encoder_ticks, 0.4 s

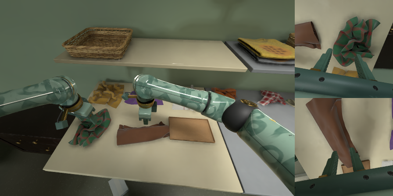R joints 74 3 -81 85 105 -117 25, 443 44 947, 4 0 -100, 100 4 4, 30. L joints 69 68 -75 123 101 -99 75, 402 304 961, 13 0 -99, 17 99 2, 57. Torso joints 368. Base. Head 6 46. Camera 136 8 1406, 69 7 -72, 10 -100 0
2893,2087,1131,3010,3240,717,2331,30,2829,2825,1195,3453,3196,919,2907,57,368,0,0,2048,2112,2569

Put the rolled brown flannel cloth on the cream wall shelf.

2879,2136,1134,3050,3237,721,2298,50,2828,2773,1186,3448,3205,889,2811,69,368,0,0,2048,2112,2570
